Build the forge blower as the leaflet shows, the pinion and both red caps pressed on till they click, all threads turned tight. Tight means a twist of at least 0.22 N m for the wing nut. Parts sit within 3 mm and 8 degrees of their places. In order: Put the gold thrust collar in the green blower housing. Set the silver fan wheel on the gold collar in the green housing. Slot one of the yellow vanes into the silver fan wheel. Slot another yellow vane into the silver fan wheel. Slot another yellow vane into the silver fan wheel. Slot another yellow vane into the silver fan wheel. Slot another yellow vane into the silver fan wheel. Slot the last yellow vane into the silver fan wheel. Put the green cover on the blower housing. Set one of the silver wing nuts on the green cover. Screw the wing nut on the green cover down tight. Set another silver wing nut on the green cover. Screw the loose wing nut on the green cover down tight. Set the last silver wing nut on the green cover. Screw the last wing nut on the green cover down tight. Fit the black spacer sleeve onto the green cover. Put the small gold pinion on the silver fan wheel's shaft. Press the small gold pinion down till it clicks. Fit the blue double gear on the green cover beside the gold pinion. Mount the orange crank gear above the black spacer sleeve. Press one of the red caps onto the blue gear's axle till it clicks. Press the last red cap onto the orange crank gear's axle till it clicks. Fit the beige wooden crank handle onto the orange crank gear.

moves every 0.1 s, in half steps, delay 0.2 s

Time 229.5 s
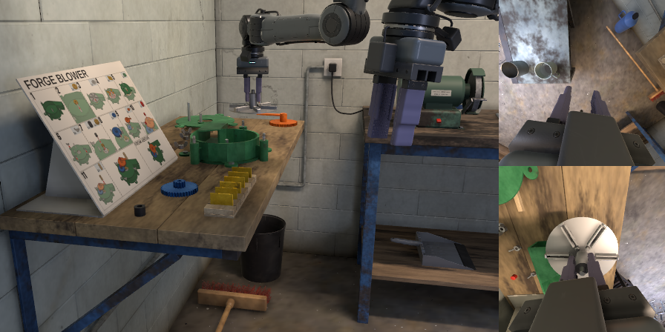C517 R499561621500600501600500497023e556504551 L545541408489599495461500592039e640494427

R456510408498460499500
R457520413499462502500
R464534425499466502500
R469542438500472500500
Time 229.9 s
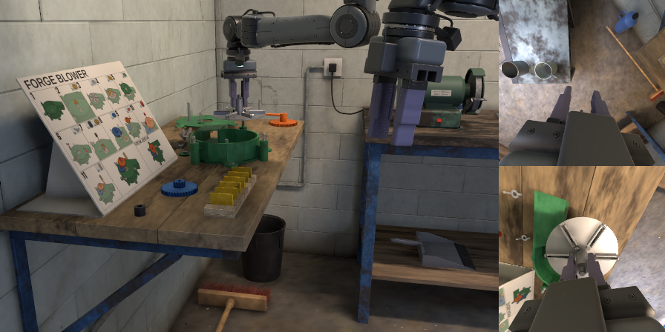C517 R489562600500600501596499529023e560505545 L545541409489599495461500592039e640494427

R478534458500482500500
R486522474500488500500
R495510489
R499504497
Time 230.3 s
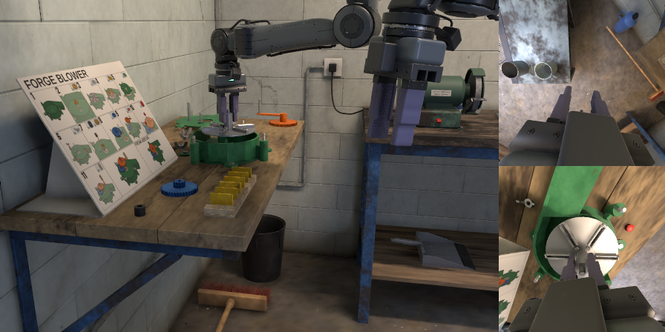C517 R483570586500600501588500548023e561505542 L545541408489599495461500592039e640494427

hold
hold
hold
hold
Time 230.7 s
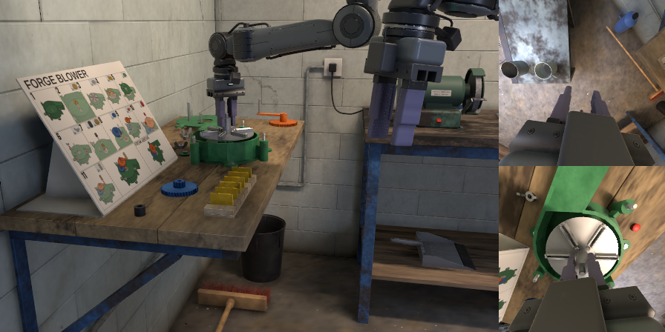C517 R482572584500600501586500550023e560505541 L545541409489599495461500592039e640494427

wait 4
R499502502
R499506502499498502500
R499508502
R500510500498500499500
R500510500
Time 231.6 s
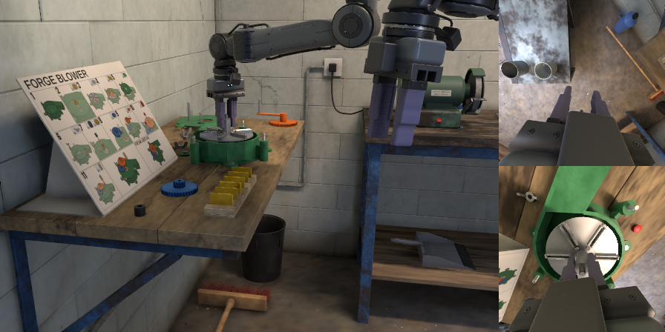C517 R482573585499600500586500551023e560505541 L545541409489599495461500592039e640494427

R499508502
R500508500
R498508499
R500510500
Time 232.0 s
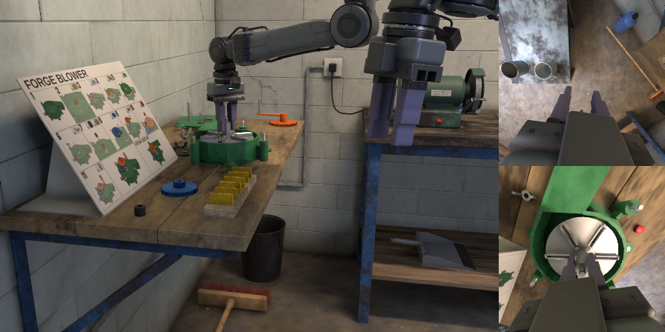C517 R482576585500600500586500551023e559505541 L545541409489599495461500592039e640494427

R499508502
R500508500
R500508500
R500510500
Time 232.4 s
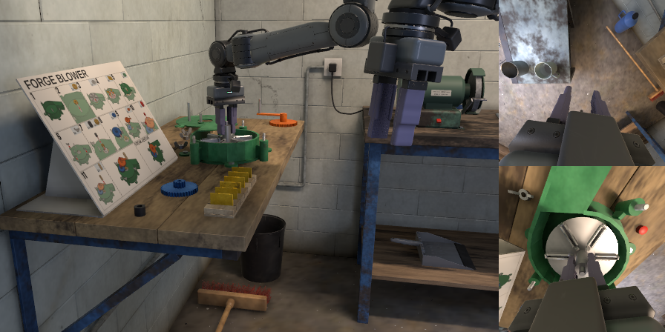C517 R482578585500600500586500551023e558505540 L545541409489599495461500592039e640494427

R499510502
R499508502
R500508500
R500508500
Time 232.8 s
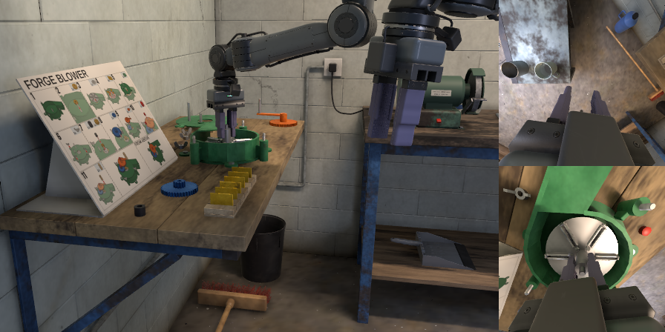C517 R482581585500600500586500551023e557505540 L545541409489599495461500592039e640494427

R500508500
R500506500
R500504500
hold
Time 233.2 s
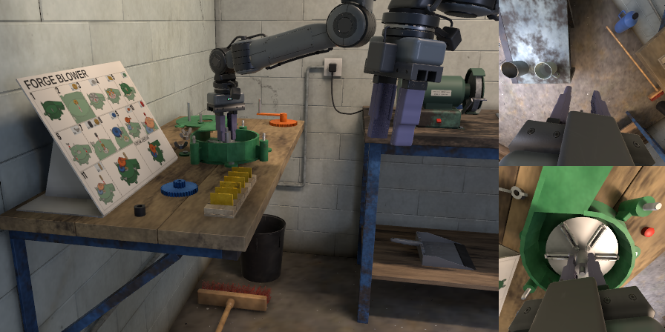C517 R482583585500600500586500551023e557505540 L545541409489599495461500592039e640494427

hold
hold
R499500502500498500510
R499500502500498500508
hold
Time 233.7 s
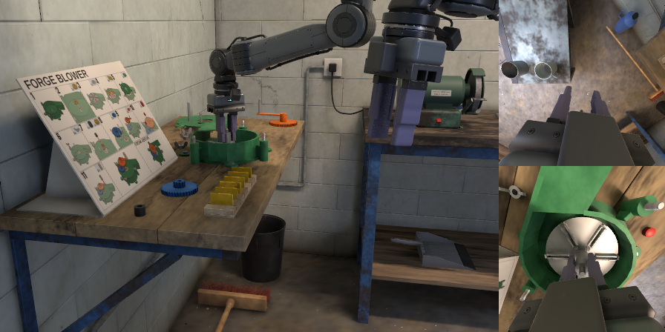C517 R482583585500600500586500551023e557504540 L545541409489599495461500592039e640494427

hold
R501496498
R501490498
R500478500
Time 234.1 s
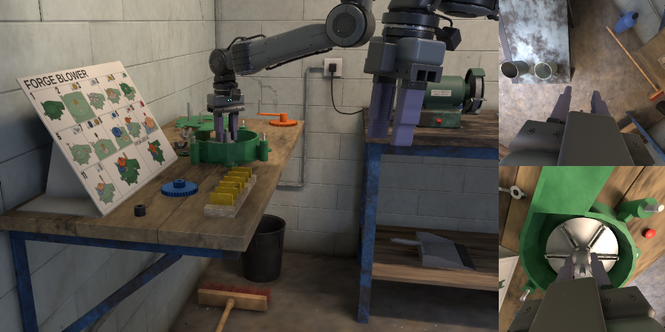C517 R482583585500600500586500552031e557504540 L545541409489599495461500592039e640494427

R500462500
R501450496
R502448489500498500500
R502452472500494500500
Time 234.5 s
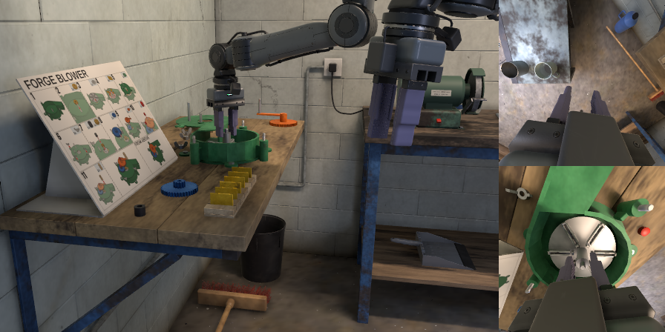C517 R482578585500600500586500552031e558505540 L545541409489599495461500592039e640494427

R502460451500490500500
R502470429500484500500
R503478410500480500500
R504482399498478499500
